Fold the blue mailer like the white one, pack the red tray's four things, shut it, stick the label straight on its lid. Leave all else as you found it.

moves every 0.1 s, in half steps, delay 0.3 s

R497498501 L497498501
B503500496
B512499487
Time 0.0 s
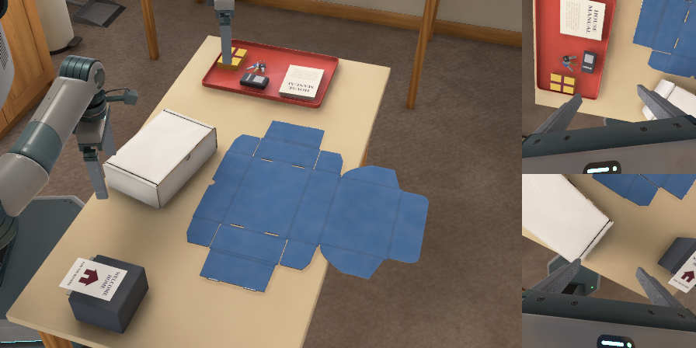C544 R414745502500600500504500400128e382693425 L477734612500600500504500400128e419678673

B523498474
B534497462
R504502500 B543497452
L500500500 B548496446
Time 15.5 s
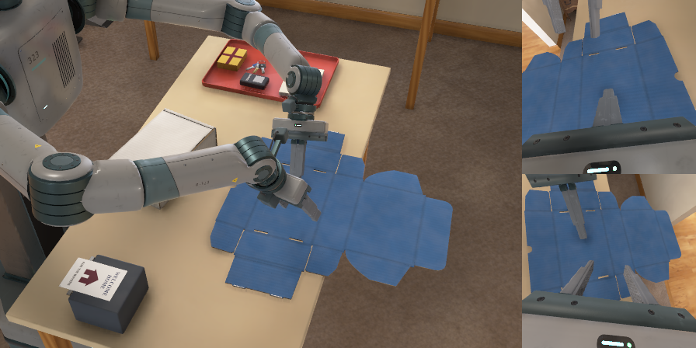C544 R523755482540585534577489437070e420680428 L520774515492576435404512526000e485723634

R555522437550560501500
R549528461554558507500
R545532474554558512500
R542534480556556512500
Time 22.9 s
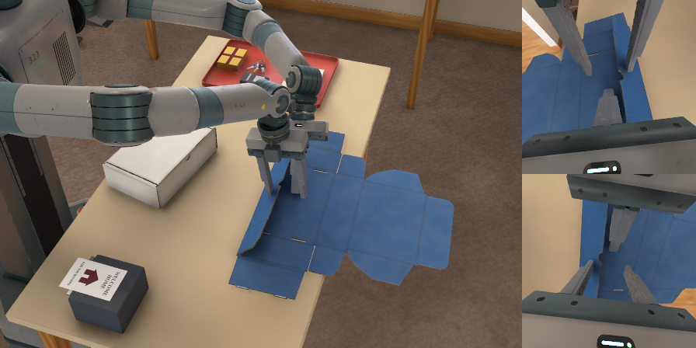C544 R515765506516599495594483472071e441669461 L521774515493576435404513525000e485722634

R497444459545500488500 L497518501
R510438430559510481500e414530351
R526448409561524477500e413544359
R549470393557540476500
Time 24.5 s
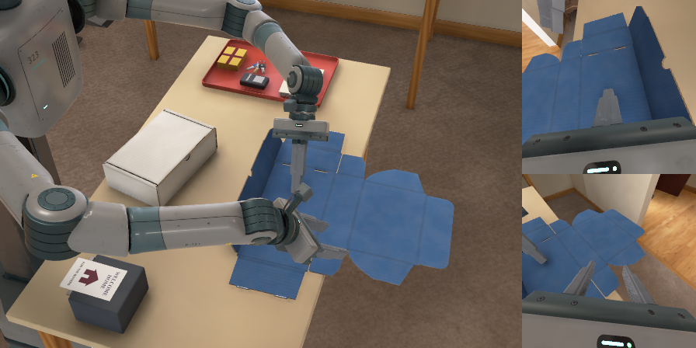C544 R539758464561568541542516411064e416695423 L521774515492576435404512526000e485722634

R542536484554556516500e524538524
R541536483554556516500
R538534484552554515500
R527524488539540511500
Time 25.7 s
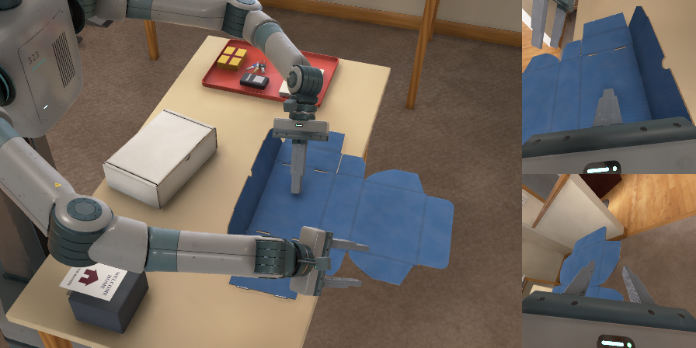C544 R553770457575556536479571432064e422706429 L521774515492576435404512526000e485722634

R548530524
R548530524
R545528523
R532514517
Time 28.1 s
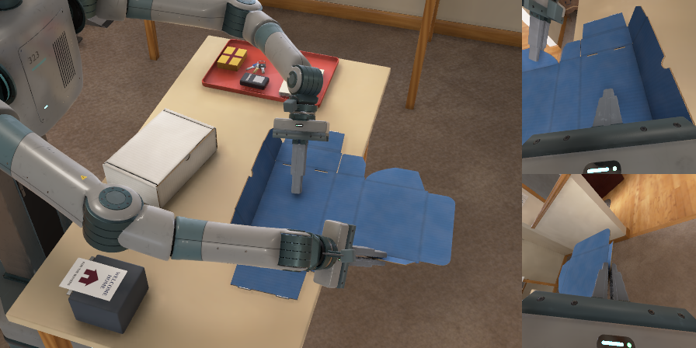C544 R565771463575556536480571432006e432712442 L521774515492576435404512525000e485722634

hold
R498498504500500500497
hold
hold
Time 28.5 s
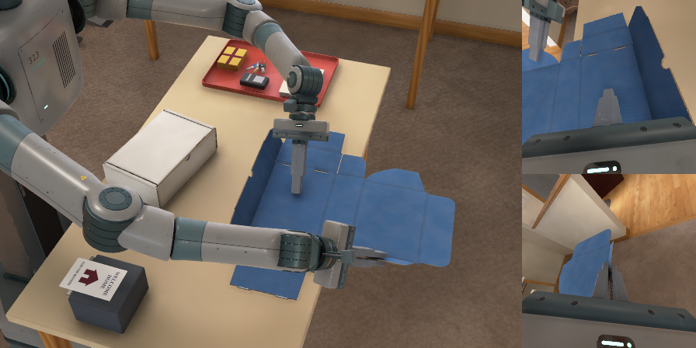C544 R565771463575556536480571432006e432713442 L521774515492576435404512526000e485722634

R497498501500500500505 L500500500500500500500
hold
hold
hold
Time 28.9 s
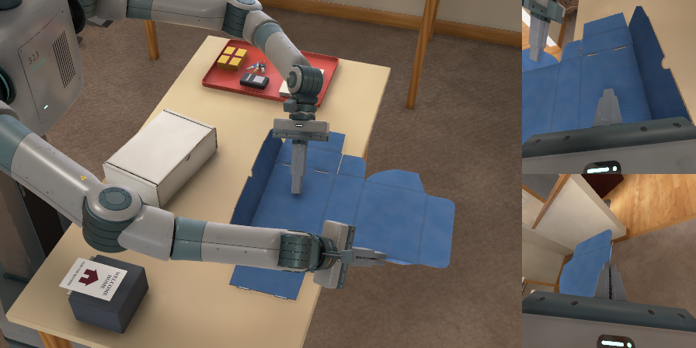C544 R565771463575556536480571432002e432713442 L521774515492576435404512526000e485722634

L497500501
R497496503500498500497
R491474505496490494500
R485446509491476485500
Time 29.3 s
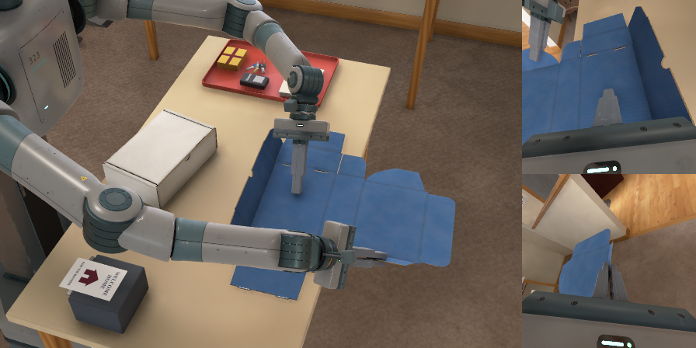C544 R565772463575556536480571432005e432712441 L521774515492576435404512526000e485722634

R474422510486466478505
R464410512483458475500
R453410512479456475500
R445412514475456478500e469478462
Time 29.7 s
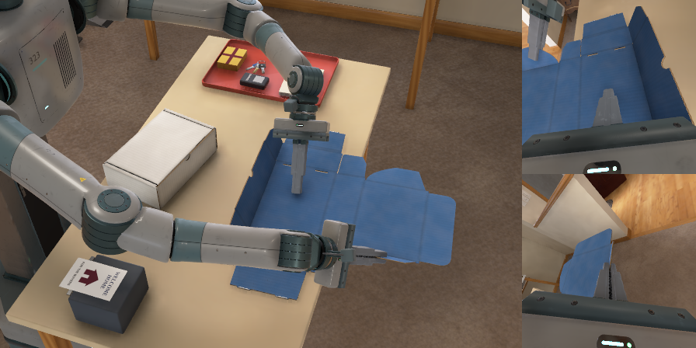C544 R565769463575554538484570431003e431712440 L521774515492576435404512525000e485722634

R440418516471458478500e464464457
R434422520468462479500e462458454
R427432524465466480500
R422440526463468481500
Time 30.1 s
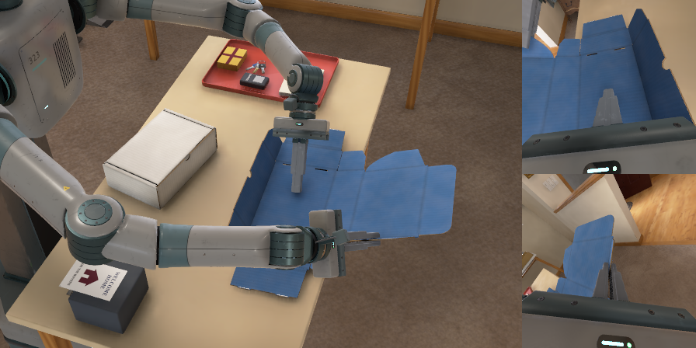C544 R559756465573549548509563423005e425711433 L521773515492575435404512526000e485722634

R417448528460472482500
R414456529457476483500
R410466529456480482500e445428457
R407474530455484484500e444414463
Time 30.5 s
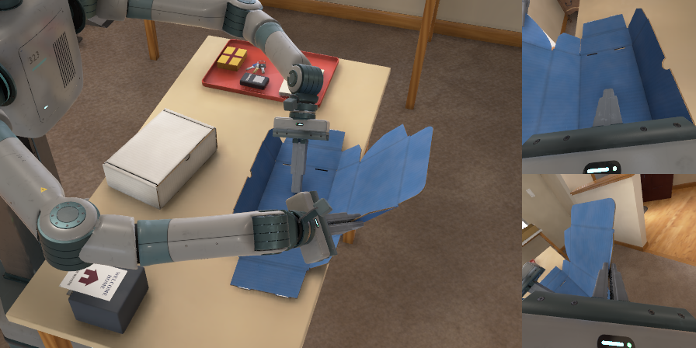C544 R548745468569550552531546416005e417703424 L521773515492575435404512526000e485722634

R410484529455488484500e450402475
R412492528456492485500
R427498524466494489500
R452498518479496493500
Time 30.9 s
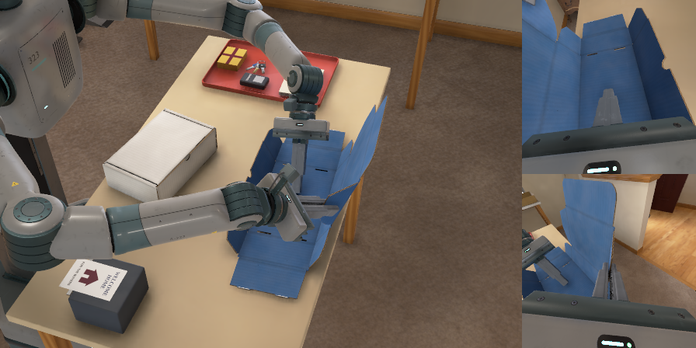C544 R535739472568556547544520412005e407691416 L521773515492575435404512526000e485722634

hold
R489500506
R496500505499498502495
hold
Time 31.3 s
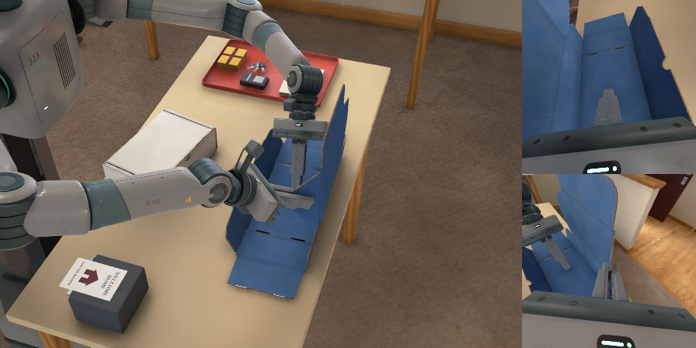C544 R524738475571559538547499412005e401676415 L521773515492575435404512526000e485723634

R498498505
hold
hold
hold
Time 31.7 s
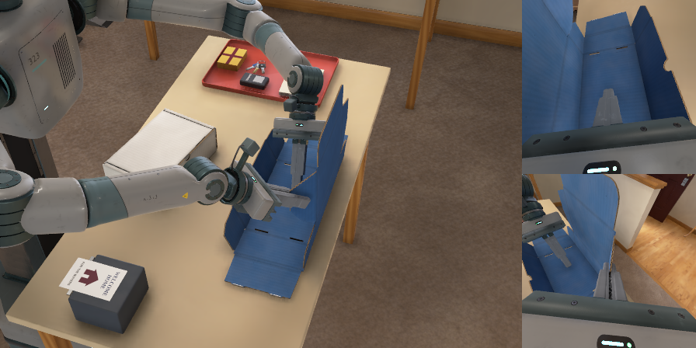C544 R523738475571560537548497412003e401675414 L521774515492576435404512526000e485723634

L505474533
L514450566497500501536
L523436599495502506500
L531438615491506511500e487484571
L535448621488508517500e487490562
L541454622485508518500
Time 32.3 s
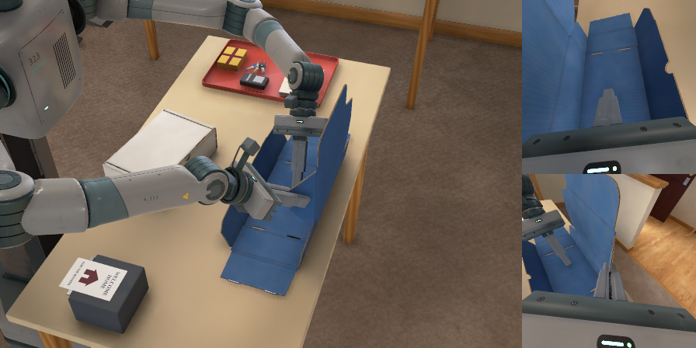C544 R522739476570560538548498413002e401675414 L522771519492576435404512526006e485721637

L544460617485508518500
L552462607485508518500
L572470579490506513500
L592478549493504510500
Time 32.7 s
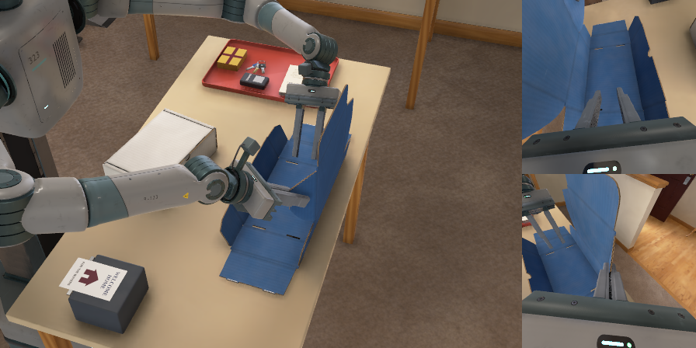C544 R522738476571560538548498413002e401675414 L527763537485571431404506528036e483719649

L596490515496502505500
L591500493
L570512472496500500500
L535534448492500503500
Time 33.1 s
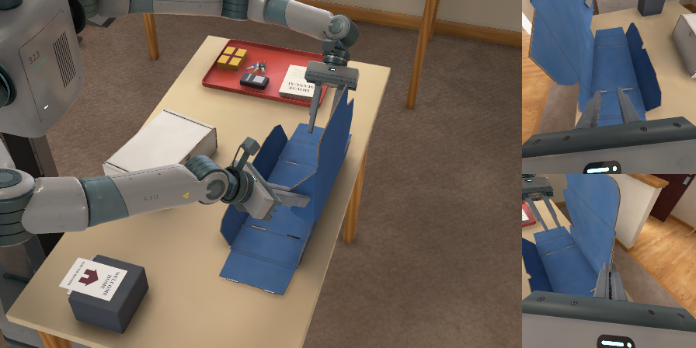C544 R522738476571560538548498412002e401675414 L538758552477565428405501531036e483719648

L501552426488500503500
L480558414489500504500e496532428
L465560403492500503500e496538441
R502504521503496497500 L456560394
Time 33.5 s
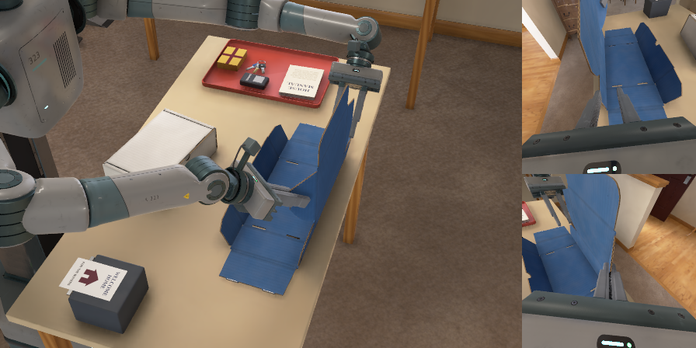C544 R523739476570560538548498413002e401675414 L551759549475562426405500532036e487716630

L447560390
L444554406
L481512465500504504464
L488492492
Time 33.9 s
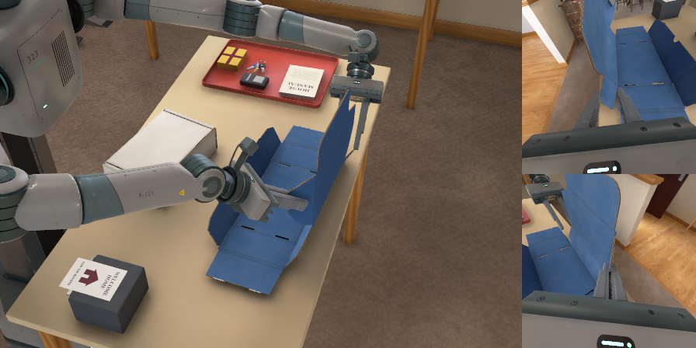C544 R521737472572561533545497411003e400673414 L553762541480558421404504527040e487719626

hold
hold
R499502502499500502534
R499502502
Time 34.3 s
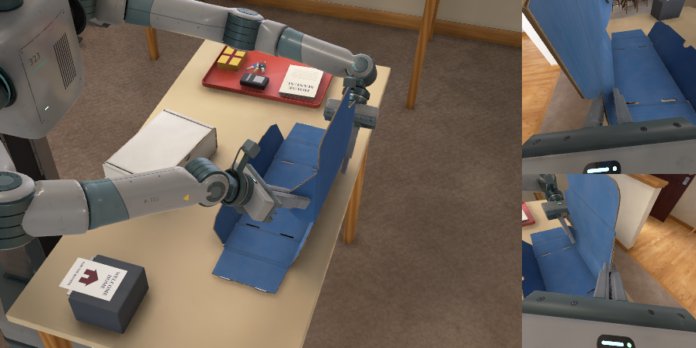C544 R522738475571559538548498412002e400675414 L546769529474557422405500532007e486723619

hold
hold
R498502499500498500500
R497510492500488500500
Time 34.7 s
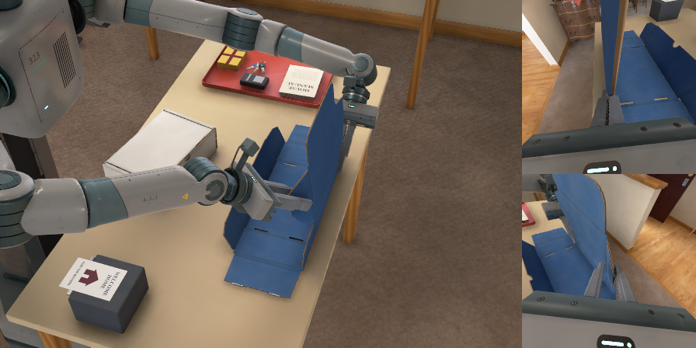C544 R522739476571559538548498412036e400675414 L546769529473557422405499532002e486723618

R497518488499478502500
R496520485499470502500e500598485
R495526482499462502500e504618491
R492534474501454503500 Le501500489
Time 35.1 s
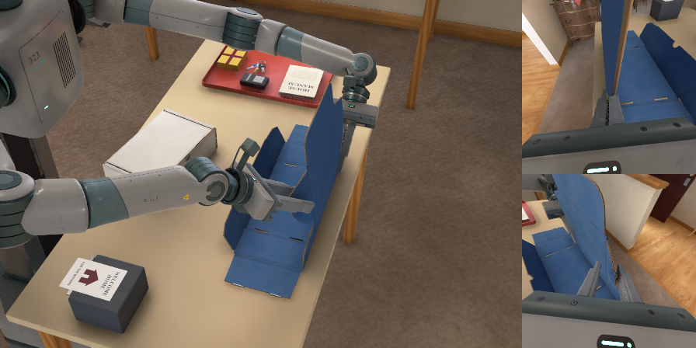C544 R522739476570560539550498413036e400676414 L546769529474558423405500532002e486723618

R492542470501444503500
R492542470502440501500
R490550474502438501500
R493562477502442501500
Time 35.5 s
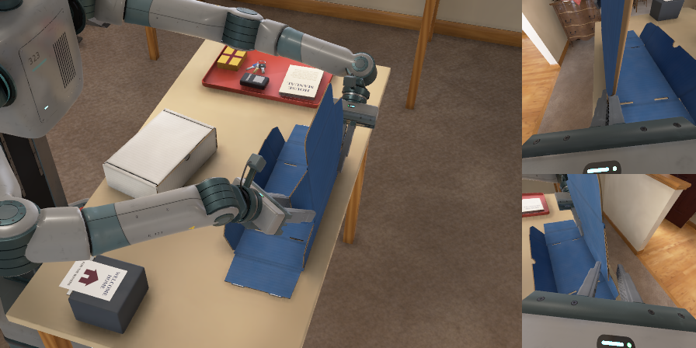C544 R522744472561562550565498424036e401692412 L546769529474558423405499532002e486723618

R494580484500448500500
R496600494500456500500
R496592498501468498500
R497562503
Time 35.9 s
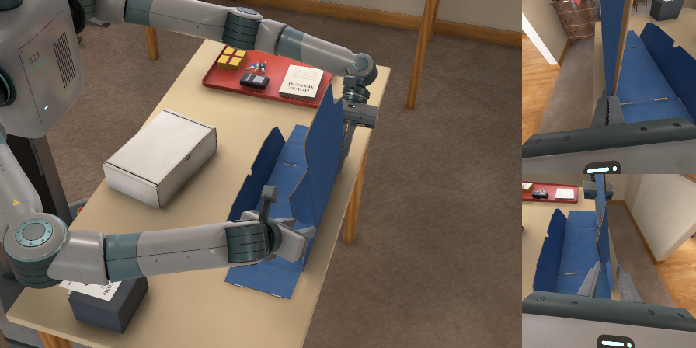C544 R522752467540562567586500449036e409705418 L546769529474558423405499532002e486723618

hold
R497508501
hold
hold
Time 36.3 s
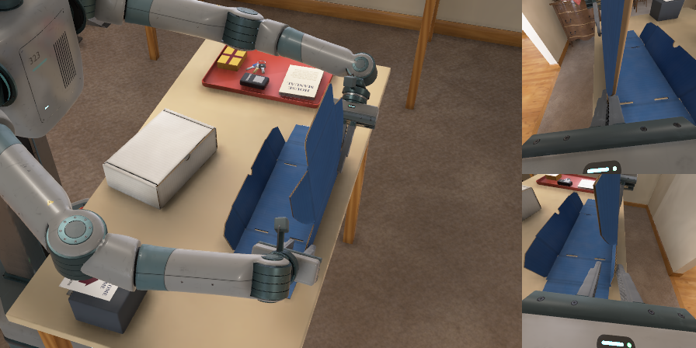C544 R521766466526561575594500467036e420714428 L546769529474558423405499532002e486723618

hold
hold
hold
L495498502
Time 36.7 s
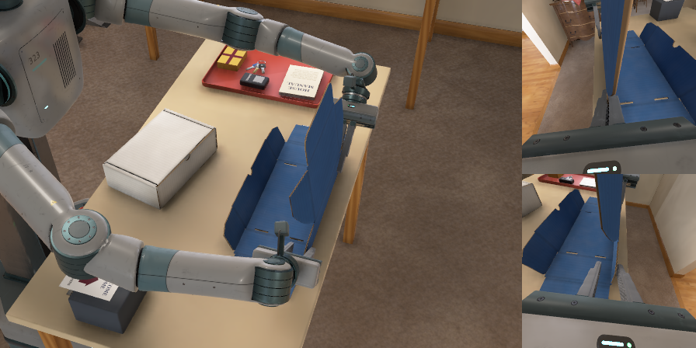C544 R521767466525561575595500468036e420715429 L546769529474558423405499532002e486723619

hold
hold
L497498503
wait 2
R471500520
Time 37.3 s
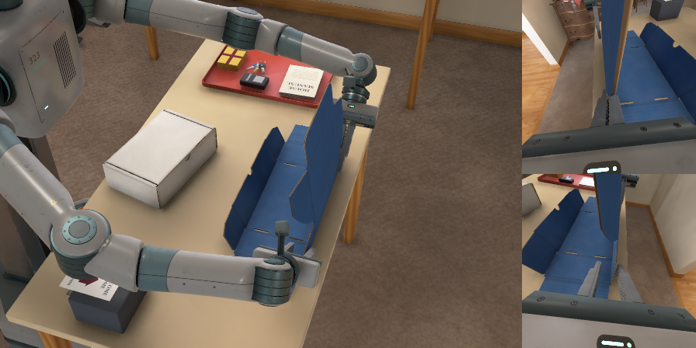C544 R521767466525561575595500468036e420715429 L546769529474558422405500532002e486723619

R447504539e450500455 L497502503
R436504563499506502500e432498442
R444502580499514502500
R468500593500526500500
R494498596500536500500
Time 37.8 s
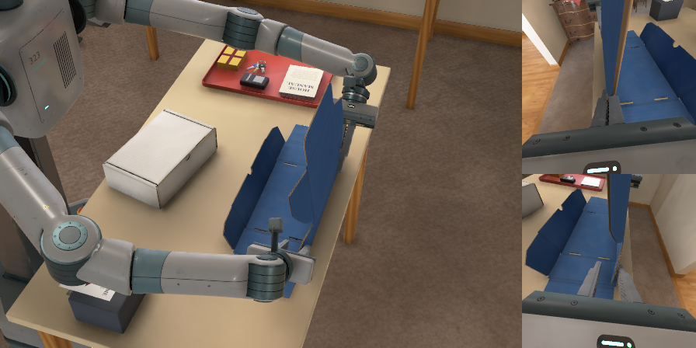C544 R517768469526562574595499468037e416715426 L546769529473558423405500532002e486723619

R520496586503540499500
R541494574503540499500e515476507
R556494552503536499500e534470518
R552494530501530498500e531476519
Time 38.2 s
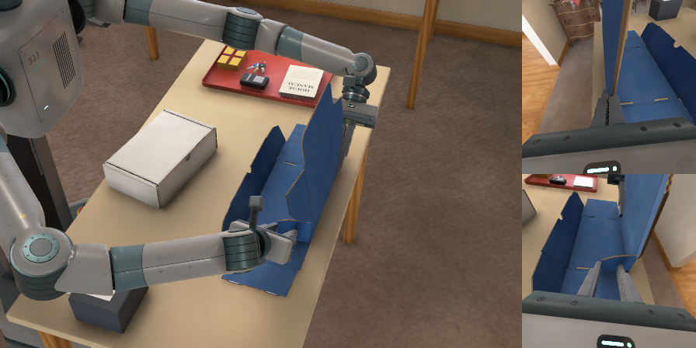C544 R513768482536562569589500454036e406714417 L546769530473557423405500532002e486723618

R516488485500520500500e497486497
R473482439500510500500e460492471
R438480410500496500500e434502457
R420484406500482500500e427516458
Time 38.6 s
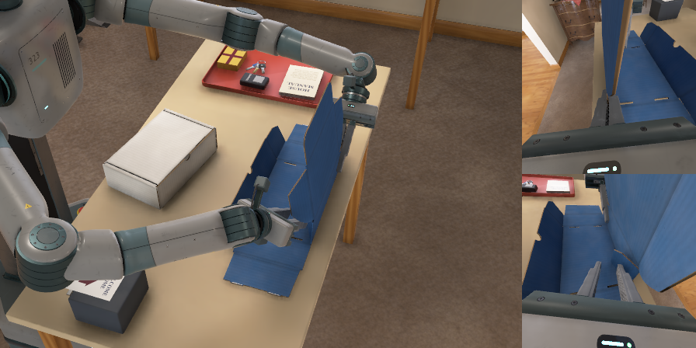C544 R521768490549562561578500438036e409709418 L546769530474557422405499532002e486723619

R414490419500468500500e439526470
R412496429500458500500e460528482
R407500438500452500500e470526489
R403500447503452499500e474518490
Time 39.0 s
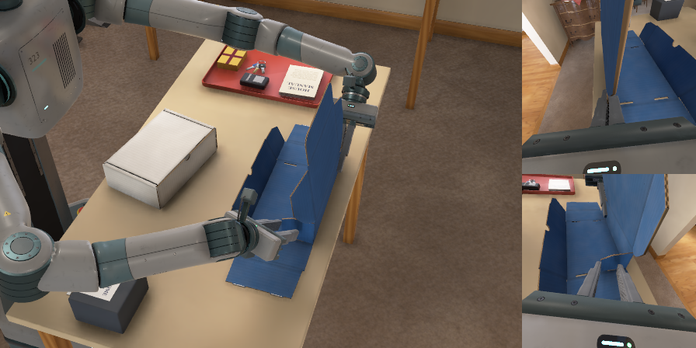C544 R512766477548562562580500439036e400708413 L546769529474558422405500532002e486723619

R394500467503462499500e460506482
R381504492500474500500
R370504515
R365504531
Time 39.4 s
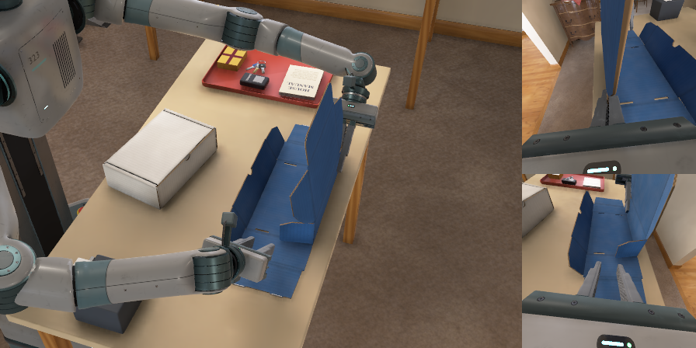C544 R498766467531562572592500461036e393712409 L546769529474557422405500532002e486723619

R374504544
R399506553502498501500e432492480
R455504561e486498496
R515504559502498501504
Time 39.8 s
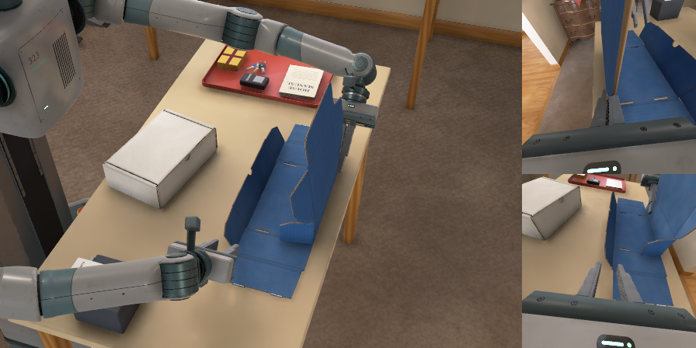C544 R478767468526562574595499468036e380711404 L546769529474558422405500532002e486723619

R563502549
R589502541500500500508
R591500550
R583498569500500500509e598510540
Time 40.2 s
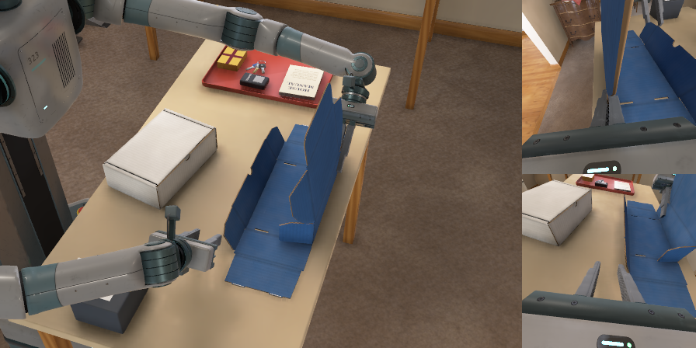C544 R471768477525561575595500468040e373711402 L546769529474558422405500532002e486723619

R575498581e591508542
R568502582500500500482e588504543
R553504572
R537506559
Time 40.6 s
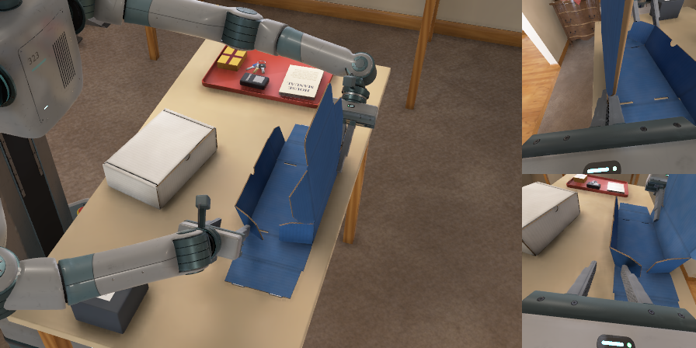C544 R485768485525561575595500469057e387713407 L546769529474558423405500532002e486723619

R521504540
R509502524
hold
R500500504498500499475
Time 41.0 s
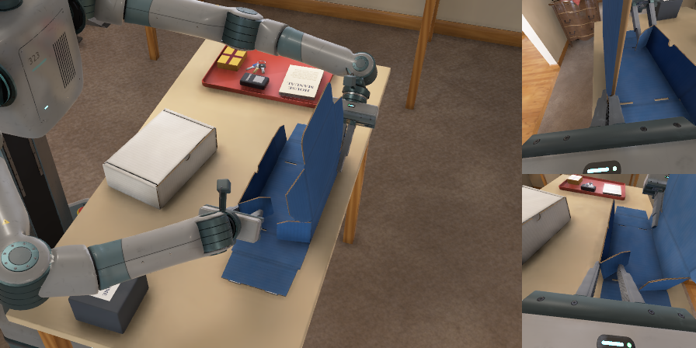C544 R493769496524561575595500469040e398713412 L546769530473558423405500532002e487723618

hold
hold
R499498502500500500497
hold
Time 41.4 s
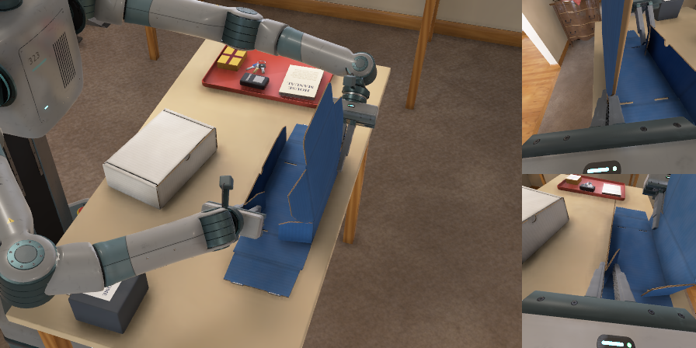C544 R494769498525562575595500469015e400714413 L546769530474558422405500532002e486723619

hold
R498496499
R494484484
R489474471500500500538
R489474471
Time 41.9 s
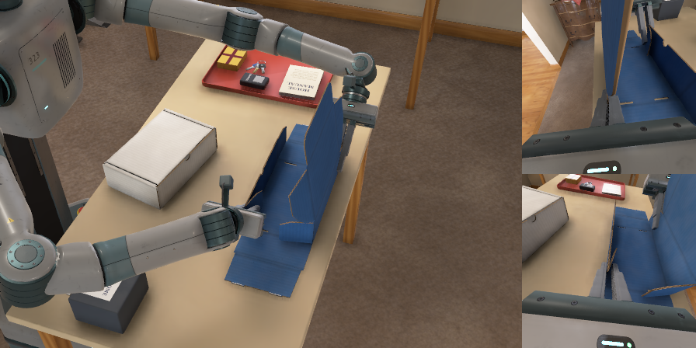C544 R494769498525562575595500469012e400714414 L546769530474558422405500532002e486723619

hold
R496492494
L496502500
hold
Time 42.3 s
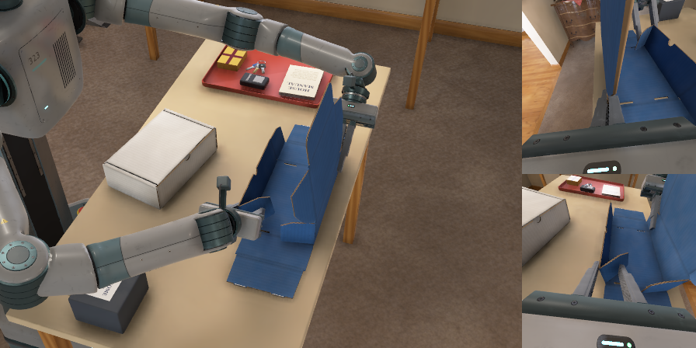C544 R493766494525562575595500469050e398712412 L546769529474557422405500531002e486723619

hold
R471474478
R446452454499502502500
R436440433501506507500e432462462
R444446426504512515460
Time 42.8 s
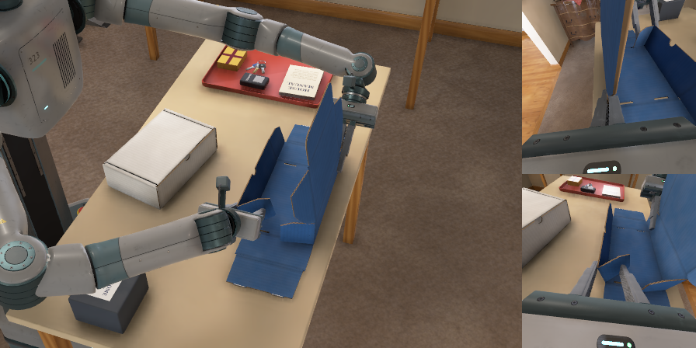C544 R493766493525562575595500469051e398712412 L546769529474557422405500531002e486723619

R469466424508524530460
R492486422512534545460
R507500422515542553483
R513508423515546558500
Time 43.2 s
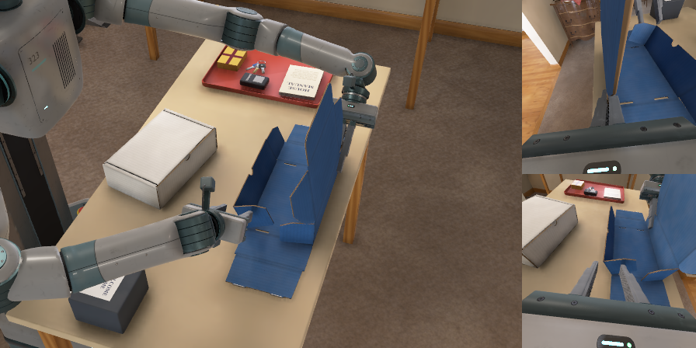C544 R485758485525562574594503466049e388707406 L546769529474558422405500532002e486723619

R510510425515548558500e510482502
R504510429515548558500
R495514434515548558500
R489514438516548556500 L495502502
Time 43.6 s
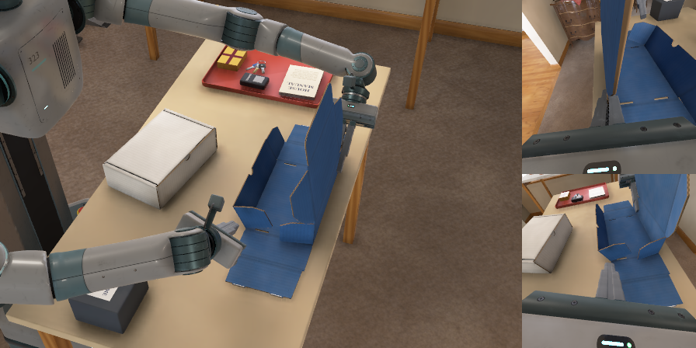C544 R485757472524563574581529449000e385705405 L546769529474557422405500532002e486723619

R485516441516548556500 L484500506496500500500
R483516442516548556500 L473500512493500501500
R480516443517548554500 L462500516490500502500
R479516444517550554500e491490496 L457498518488500503500
